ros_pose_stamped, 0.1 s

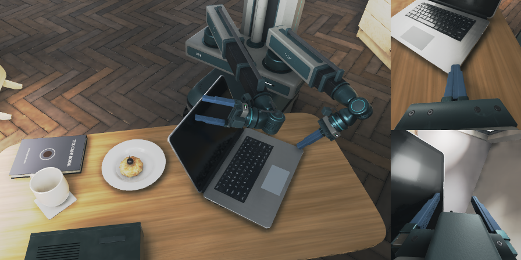R 652 167 631, 58 -78 25, -10 24 97, 80. L 397 442 403, 49 -51 -70, -72 -69 0, 0. Camera 1237 569 1291, -55 -40 -73, -59 81 0
right_pose: {position: {x: 0.6520, y: 0.1666, z: 0.6305}, orientation: {x: 0.574, y: 0.212, z: 0.225, w: 0.759}}
right_gripper: {position: 0.0796}
left_pose: {position: {x: 0.3967, y: 0.4424, z: 0.4029}, orientation: {x: 0.849, y: -0.361, z: 0.354, w: 0.151}}
left_gripper: {position: 0.0000}

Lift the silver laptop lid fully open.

right_pose: {position: {x: 0.6557, y: 0.1512, z: 0.6227}, orientation: {x: 0.585, y: 0.212, z: 0.210, w: 0.755}}
right_gripper: {position: 0.0800}
left_pose: {position: {x: 0.3967, y: 0.4424, z: 0.4004}, orientation: {x: 0.851, y: -0.362, z: 0.350, w: 0.149}}
left_gripper: {position: 0.0005}
